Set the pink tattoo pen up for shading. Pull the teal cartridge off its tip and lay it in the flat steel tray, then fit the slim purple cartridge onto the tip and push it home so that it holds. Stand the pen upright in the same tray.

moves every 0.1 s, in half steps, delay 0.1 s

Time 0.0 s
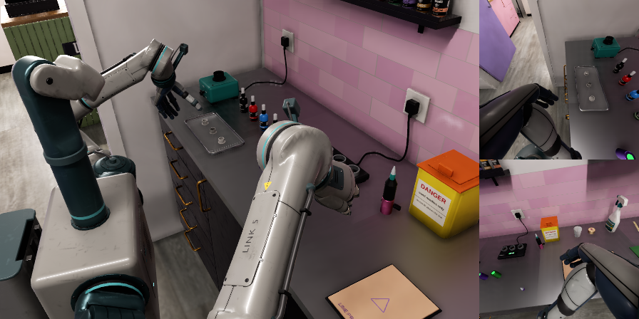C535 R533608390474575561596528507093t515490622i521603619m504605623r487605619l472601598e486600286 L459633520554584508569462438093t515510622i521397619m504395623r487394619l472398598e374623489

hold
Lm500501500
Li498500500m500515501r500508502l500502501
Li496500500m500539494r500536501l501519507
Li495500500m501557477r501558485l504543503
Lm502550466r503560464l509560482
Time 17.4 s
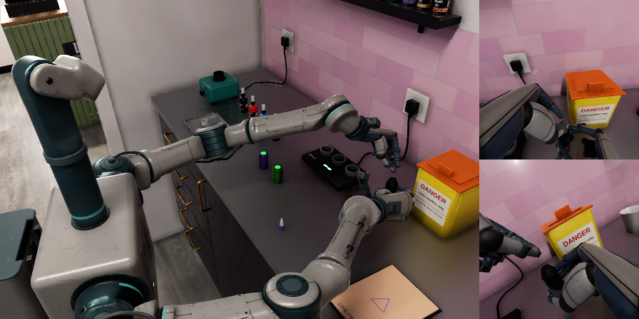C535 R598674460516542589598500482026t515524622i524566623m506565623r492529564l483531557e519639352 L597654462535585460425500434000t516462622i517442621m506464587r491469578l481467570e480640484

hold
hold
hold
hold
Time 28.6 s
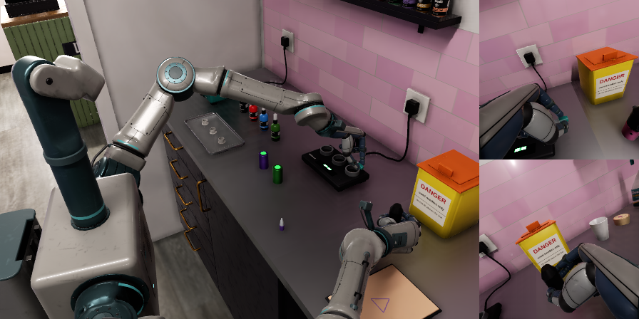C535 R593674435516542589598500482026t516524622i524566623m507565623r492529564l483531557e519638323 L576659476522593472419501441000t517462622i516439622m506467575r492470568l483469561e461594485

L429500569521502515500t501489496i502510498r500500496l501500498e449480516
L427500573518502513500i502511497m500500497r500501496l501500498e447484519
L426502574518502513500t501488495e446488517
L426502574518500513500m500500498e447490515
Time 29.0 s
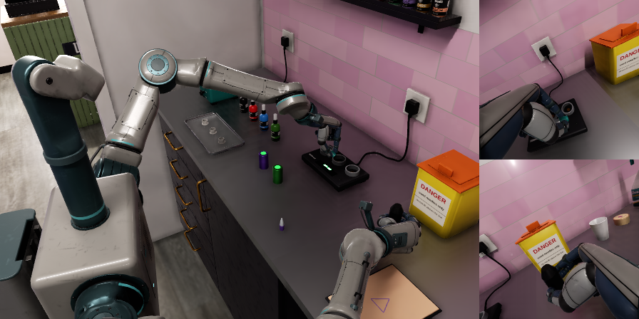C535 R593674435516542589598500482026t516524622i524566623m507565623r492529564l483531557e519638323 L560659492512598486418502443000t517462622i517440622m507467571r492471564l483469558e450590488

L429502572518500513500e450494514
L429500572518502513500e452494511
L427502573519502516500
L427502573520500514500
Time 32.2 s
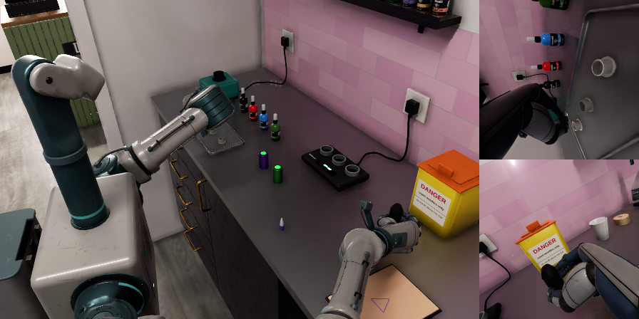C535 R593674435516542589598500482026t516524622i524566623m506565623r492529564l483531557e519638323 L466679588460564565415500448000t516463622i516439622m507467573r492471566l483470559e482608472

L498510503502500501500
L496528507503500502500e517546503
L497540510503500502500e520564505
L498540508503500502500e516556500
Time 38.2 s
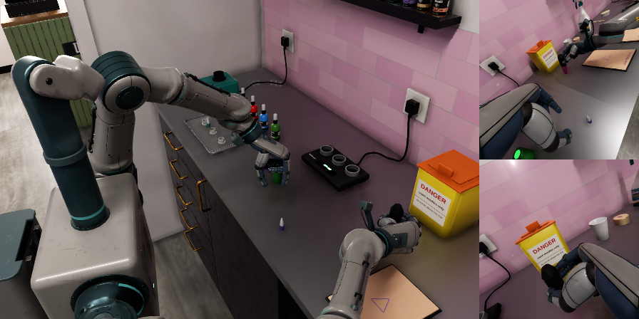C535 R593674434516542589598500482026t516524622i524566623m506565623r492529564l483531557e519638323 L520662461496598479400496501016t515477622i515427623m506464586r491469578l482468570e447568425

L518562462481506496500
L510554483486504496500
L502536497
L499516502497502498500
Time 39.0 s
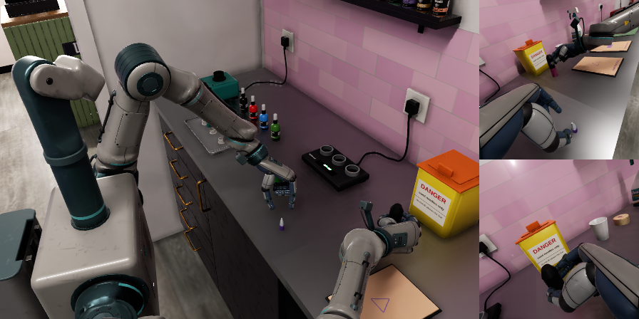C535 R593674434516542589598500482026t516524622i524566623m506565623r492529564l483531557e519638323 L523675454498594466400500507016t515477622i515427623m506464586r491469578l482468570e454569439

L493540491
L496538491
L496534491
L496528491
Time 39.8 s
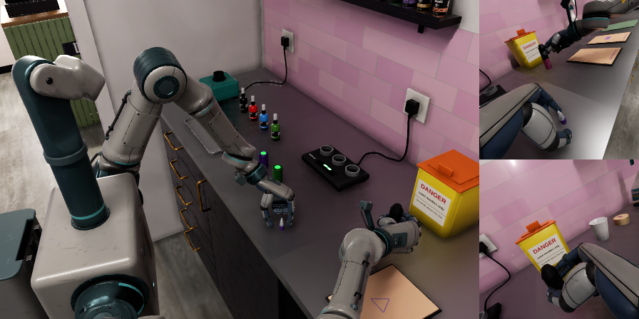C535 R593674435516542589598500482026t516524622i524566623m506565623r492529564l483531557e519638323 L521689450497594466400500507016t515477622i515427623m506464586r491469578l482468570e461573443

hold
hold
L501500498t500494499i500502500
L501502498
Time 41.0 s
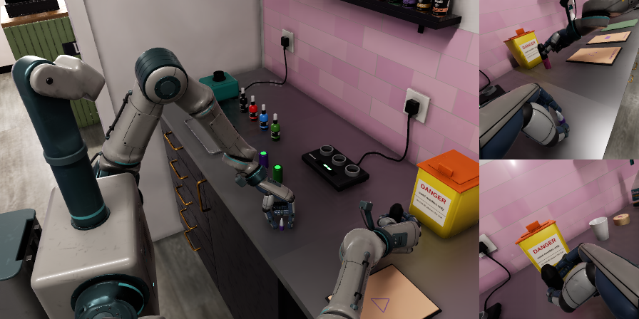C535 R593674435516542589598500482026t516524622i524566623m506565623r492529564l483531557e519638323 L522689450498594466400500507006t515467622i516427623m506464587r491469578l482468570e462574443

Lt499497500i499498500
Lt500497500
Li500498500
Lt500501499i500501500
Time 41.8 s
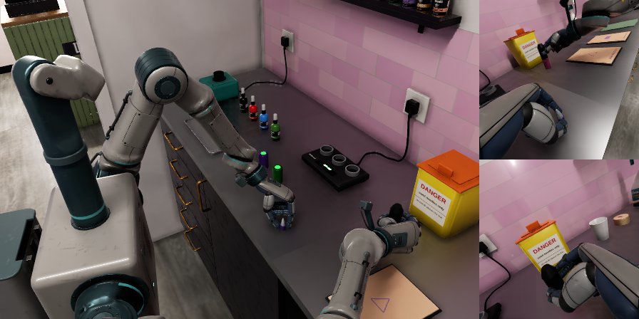C535 R593674435516542589598500482026t516524622i524566623m506565623r492529564l483531557e519638323 L522689450498594466400500507000t515461621i515429623m506464586r491469578l482468570e462574443

L500484500t500500501
L500470500i500503500
L498466499i501507499e478486478
L498470499
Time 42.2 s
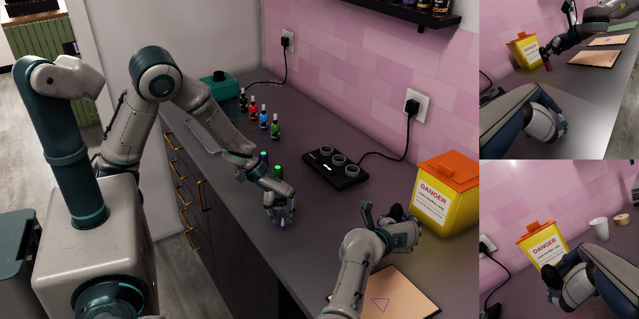C535 R593674435516542589598500482026t516524622i524566623m506565623r492529564l483531557e519638323 L522685450498594466400500507000t515462622i515431623m506464587r491469578l482468570e459572442

L500482500i500503500
Li500499500
Li500499500
Li500502500
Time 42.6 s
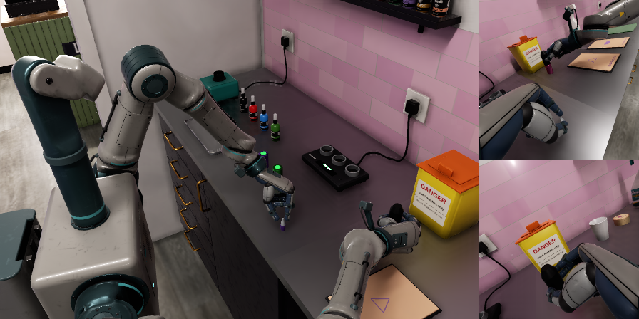C535 R593674435516542589598500482026t516524622i524566623m506565623r492529564l483531557e519638323 L521681450498594466400500507000t515462622i516435623m506464587r491469578l482468571e457571439

hold
Li500501500
Li500503500
Li501504499
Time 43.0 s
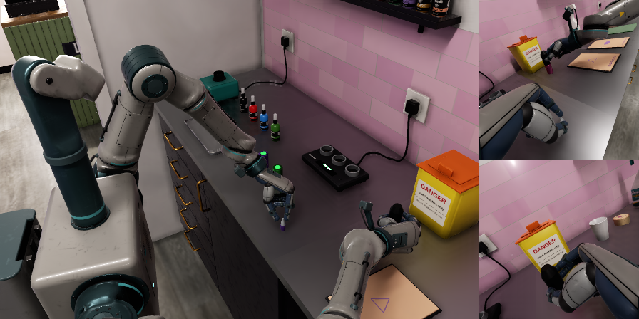C535 R593674434516542589598500482026t516524622i524566623m506565623r492529564l483531557e519638323 L521682450498594466400500507000t515462622i516437622m506464587r491469578l482468570e457571439

Li501505499
hold
Li499496501
hold
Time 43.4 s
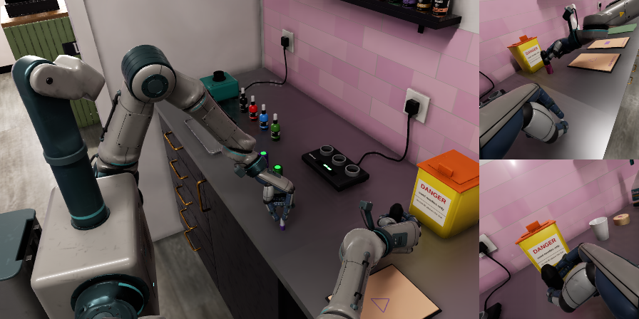C535 R593674435516542589598500482026t516524622i524566623m506565623r492529564l483531557e519638323 L521682450498594466400500507000t515462622i517442621m506464587r491469578l482468571e457571439

Li499500500
Li501504500
hold
Lt501494498i501505499m500500499l500499500
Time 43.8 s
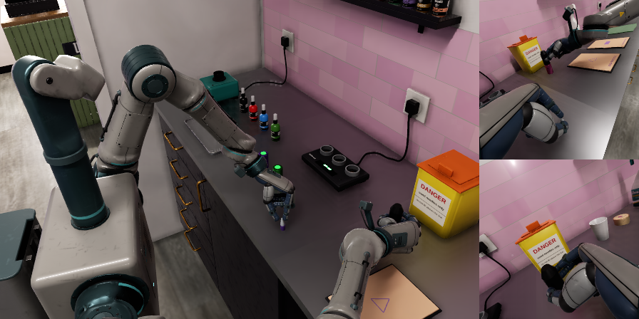C535 R593674435516542589598500482026t516524622i524566623m506565623r492529564l483531557e519638323 L521682450498594466400500507000t515462622i516441622m506464587r491469578l482468571e457571439

Lt501486495i501512497m500501496r500501496l501500498
Lt499500500i500501500m499500500r500500499l500499500
Lt499503501m500500501
Lr500500501
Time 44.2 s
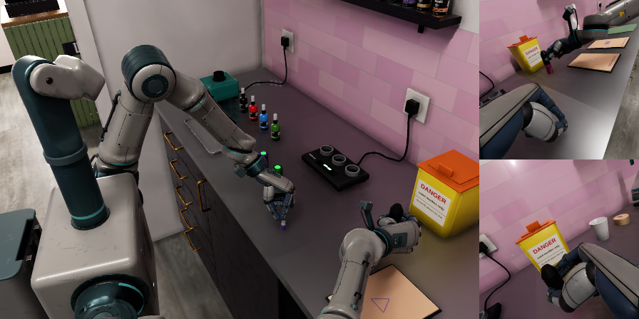C535 R593674435516542589598500482026t516524622i524566623m506565623r492529564l483531557e519638323 L521682450498594466400500507000t515460622i517445621m506463586r491469577l482468569e457571439

hold
hold
L500498500t500503500i499497501
Lt500515500i498485502
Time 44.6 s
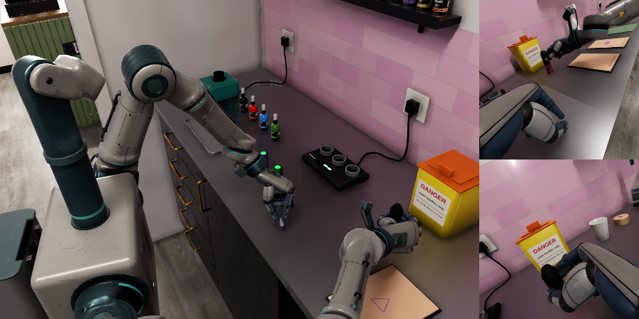C535 R593674435516542589598500482026t516524622i524566623m506565623r492529564l483531557e519638323 L521682450498594466400500507000t515462622i517443621m506463587r491469578l482467570e457571439

L500498500t500515500
hold
Li500496500
hold
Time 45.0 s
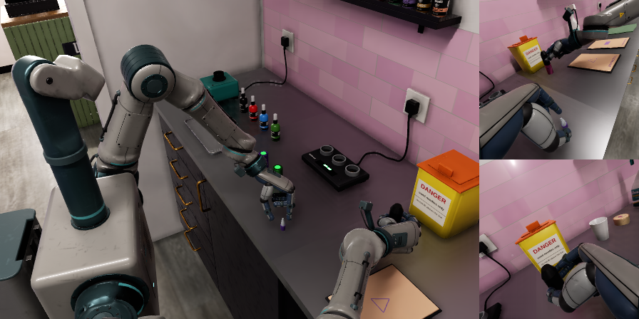C535 R593674435516542589598500482026t516524622i524566623m506565623r492529564l483531557e519638323 L521681450498594466400500507015t515476622i515429623m506463587r491469578l482467570e456571439

L503500499
L504502500
L506512501
L506522501
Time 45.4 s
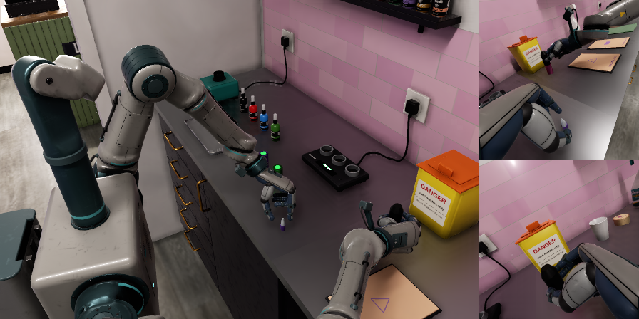C535 R593674434516542589598500482026t516524622i524566623m506565623r492529564l483531557e519638323 L522682450498594466400500507016t515477622i515428623m506463587r491469578l482467570e457571439

L503524502
L500524500
L500522500
L500520500
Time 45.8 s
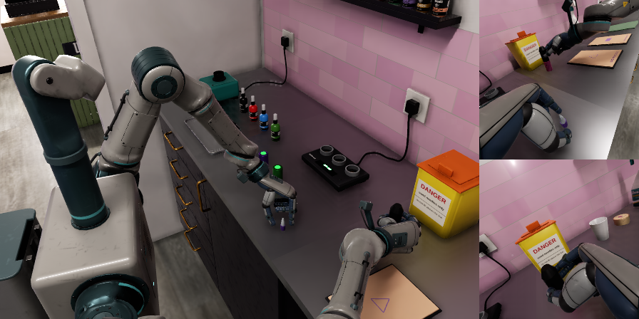C535 R593674435516542589598500482026t516524622i524566623m506565623r492529564l483531557e519638323 L523687450498594466400500507016t515477622i515428623m506463587r491469578l482467570e460573442

hold
hold
L498500499
hold
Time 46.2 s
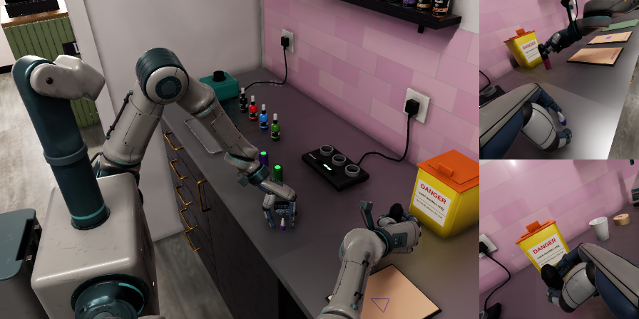C535 R593674435516542589598500482026t516524622i524566623m506565623r492529564l483531557e519638323 L523689450498594466400500507016t515477622i515428623m506463587r491469578l482467570e462574443

hold
hold
hold
hold
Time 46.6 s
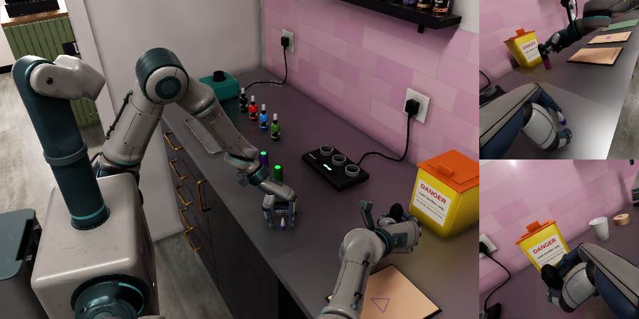C535 R593674435516542589598500482026t516524622i524566623m506565623r492529564l483531557e519638323 L523689450498594466400500507016t515477622i515428623m506463587r491469578l482467570e462574443

hold
hold
hold
hold
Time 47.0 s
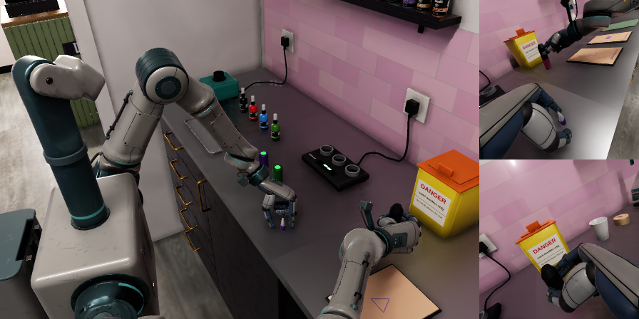C535 R593674435516542589598500482026t516524622i524566623m506565623r492529564l483531557e519638323 L523689450498594466400500507016t515477622i515428623m506463587r491469578l482467570e462574443

hold
hold
hold
hold
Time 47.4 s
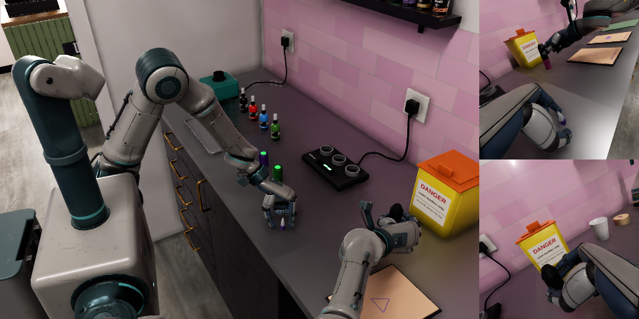C535 R593674435516542589598500482026t516524622i524566623m506565623r492529564l483531557e519638323 L523689450498594466400500507016t515477622i515428623m506463587r491469578l482467570e462574443

hold
hold
hold
hold
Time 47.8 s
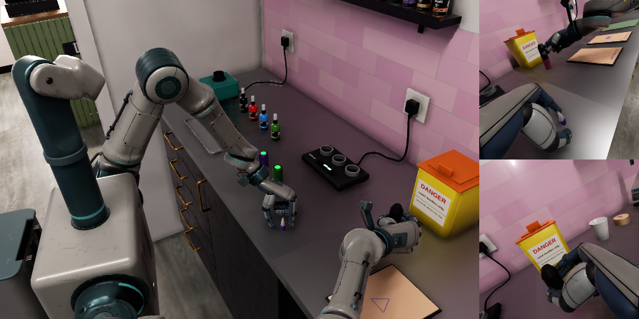C535 R593674435516542589598500482026t516524622i524566623m506565623r492529564l483531557e519638323 L523689450498594466400500507016t515477622i515428623m506463587r491469578l482467570e462574443

hold
hold
hold
hold
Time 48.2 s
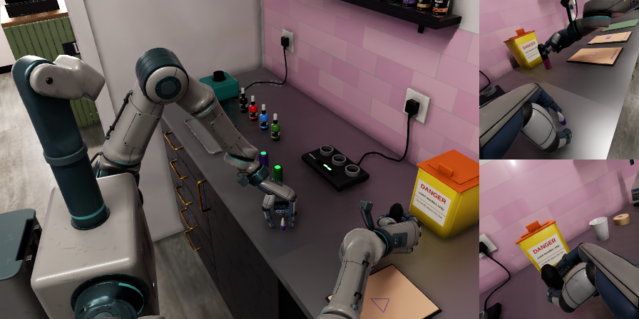C535 R593674435516542589598500482026t516524622i524566623m506565623r492529564l483531557e519638323 L523689450498594466400500507016t515477622i515428623m506463587r491469578l482467570e462574443

hold
hold
hold
Lt500494500i500508499
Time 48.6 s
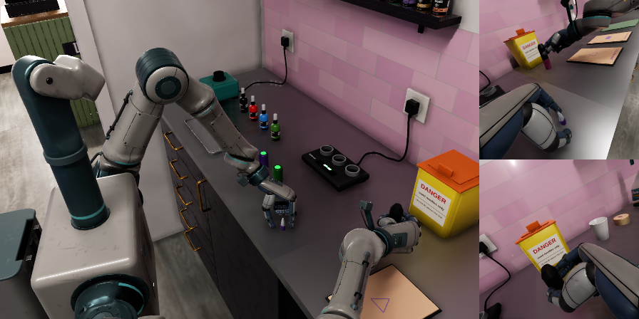C535 R593674435516542589598500482026t516524622i524566623m506565623r492529564l483531557e519638323 L523689450498594466400500507016t515477622i515428623m506463587r491469578l482467570e462574443

Lt500493500i501509499
hold
Lt500495500i500502500
Lt500495500
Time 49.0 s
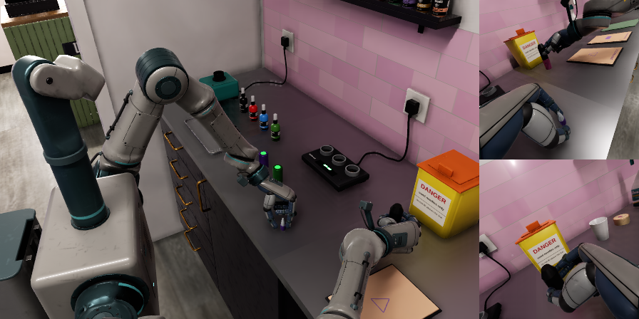C535 R593674435516542589598500482026t516524622i524566623m506565623r492529564l483531557e519638323 L523689450498594466400500507005t515471622i516436622m506463587r491469578l482467570e462574443

Lt500495500
Lt500495500i501503500
Ri498492498m500490496 Lt500495500i501505499
hold
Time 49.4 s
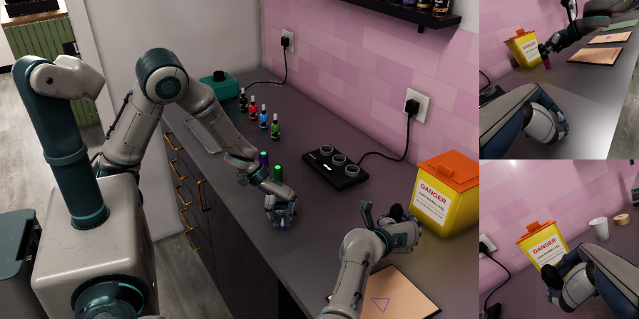C535 R593674435516542589598500482026t516524622i524566623m506565623r492529564l483531557e519638323 L523689450498594466400500507000t515465622i516437622m506463587r491469578l482467570e462574443

Lt500497499
Lt501488494i501511497m500501497r500501497l501501498
Lt502479490i503520494m500502496r500501496l501501496
Rt502520493i499491498 Lt503477489i504523492m500502496r500501496l502501496
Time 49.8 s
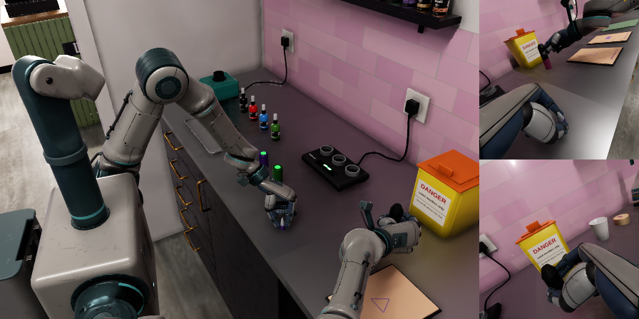C535 R593674435516542589598500482026t516524622i523566623m507565623r492529564l483531557e519638323 L523689450498594466400500507000t515463622i516439622m506464586r491469577l482468569e462574443

Lt503479490i504523492m500502496r500501496l502500496
Lt503481492i504521493m500502496r500501496l502500496
Lt502488495i502513496m500502496r500501496l501501496
Rm499489495 Lt501491497i499510498m500501496r500501496l501501496
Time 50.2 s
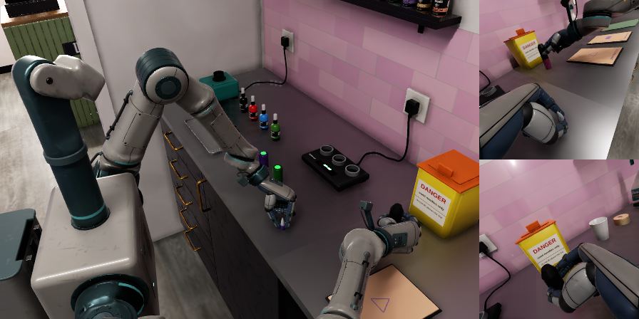C535 R593674435516542589598500482026t516524622i524566623m507565623r492529564l483531557e519638323 L523689450498594466400500507000t515462621i519440622m506466581r492470572l484468563e462574443

Lt502491496m501501496r500501496l500501496
Lm501501496r500501496
Rt502522493i498490498 Lt502490496m500501496r500501496l500500498
Rt502523493i498489498 Lt502489496i501508498m500501496r500500496l500499498
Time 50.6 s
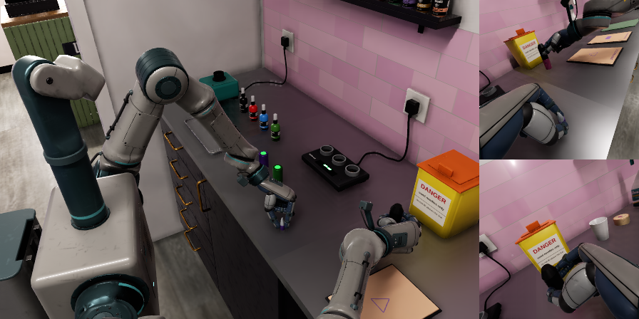C535 R593674435516542589598500482026t516524622i524566623m507565622r492529564l483531557e519638323 L523689450498594466400500507000t515464622i516440622m507468576r492472568l483470559e462574443

Rm499488495 L500498500
Rt502522493i499490498m499489496 L502480501500496500500m500500497r500500497
Rt501520494i499491498m499490496 L503456499500494500500e470482473
Rt501518494i499492498m499491496 L511428497500492500500e456476457
